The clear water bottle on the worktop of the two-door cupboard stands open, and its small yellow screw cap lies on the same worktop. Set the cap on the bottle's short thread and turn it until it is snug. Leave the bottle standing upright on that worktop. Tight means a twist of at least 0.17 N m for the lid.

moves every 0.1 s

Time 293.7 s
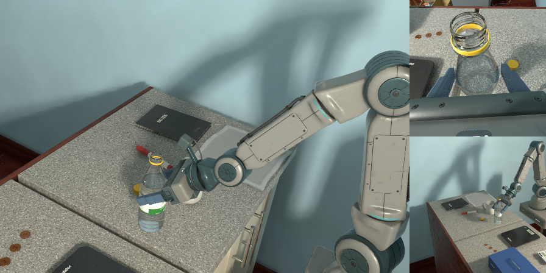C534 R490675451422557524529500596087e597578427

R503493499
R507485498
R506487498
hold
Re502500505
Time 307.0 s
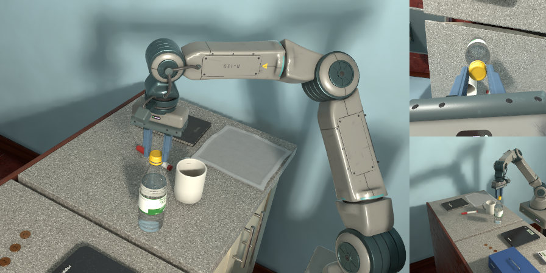C534 R495650450499600500405499531031e582596465

R500511501500542499500
R500511501500547499500
R500511502499548499500
R501511501499548499500
R501511501499548499500
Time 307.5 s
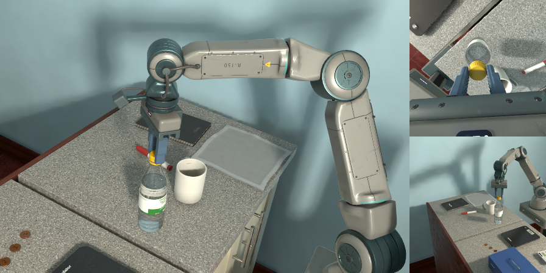C534 R495650450499600500463500593031e583591456

R500512501499548499500
R500511501499548499500
R500511501499548499500
R501512501499548499500
R500512501499548499500
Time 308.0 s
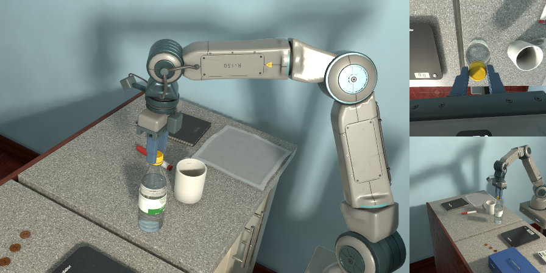C534 R495650450498600500549501587031e583587448

R500512501499548499500
R500512501499548499500
R500512501499545499500
R500511501499540499500
R500511501499537499500
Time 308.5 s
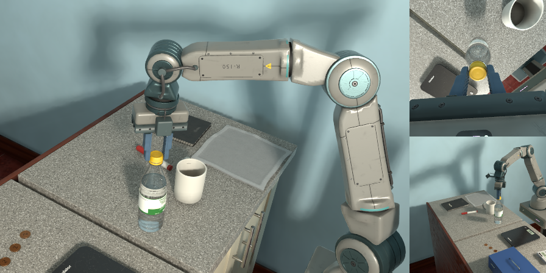C534 R495650450499600501595501531031e583585442

R500512501499536499500
R500512501499535499500
R500512501499535499500
R500512501499535499500
R500511501499535499500
